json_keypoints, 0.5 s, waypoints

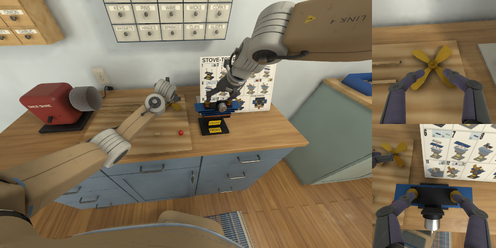R 558 -45 177, 46 16 -87, 31 -95 -1, 79, tips 0 -48 146, 0 48 147. L 653 212 68, 68 18 -71, 26 -97 0, 38, tips 0 28 146, 0 -27 146. Base. Head 11 47. Camera 97 15 490, 68 13 -73, 18 -98 0
{"right": {"points": [503.4, -64.6, 282.1, 543.1, 1.8, 177.9, 573.5, -92.4, 176.4], "thumb": [0.0, -48.0, 146.1], "index": [0.0, 47.6, 146.7]}, "left": {"points": [571.2, 190.0, 152.8, 660.7, 183.9, 68.0, 645.5, 240.2, 67.9], "thumb": [0.0, 27.7, 145.8], "index": [0.0, -27.3, 146.5]}, "base": [0.0, 0.0, 0.000], "head": [0.184, 0.812]}

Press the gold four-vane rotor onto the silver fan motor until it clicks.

{"right": {"points": [503.8, -63.1, 271.1, 539.7, 11.5, 165.5, 575.9, -103.1, 165.2], "thumb": [0.0, -56.3, 146.3], "index": [0.0, 60.0, 145.8]}, "left": {"points": [603.9, 200.8, 117.5, 693.4, 197.5, 32.9, 677.6, 251.7, 32.9], "thumb": [0.0, 26.6, 146.6], "index": [0.0, -26.0, 146.9]}, "base": [0.0, 0.2, 0.000]}
